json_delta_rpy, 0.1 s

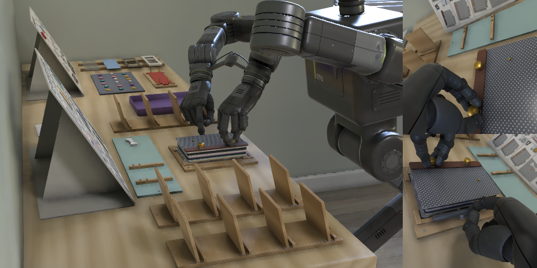R 380 -132 17, -21 24 -95, 70 72 3, 0, tips 32 78 94, 29 109 122, 5 40 64, -10 37 59, -22 38 55. L 372 33 49, 0 0 -100, -87 -49 0, 8, tips 15 -34 124, 24 -56 125, 7 -58 125, -10 -40 64, -21 -39 58. Base. Camera 825 1296 531, -27 -90 -33, -96 29 0

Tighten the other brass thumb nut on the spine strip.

{"left": {"position": {"x": -0.2, "y": -0.2, "z": -0.4}, "rotation": {"roll": 0.0, "pitch": 0.0, "yaw": -6.9}, "grip": 0.00, "ring": {"ring_x": 0.0, "ring_y": 0.0, "ring_z": -1.7}, "little": {"little_x": 0.0, "little_y": -0.6, "little_z": -1.8}}}
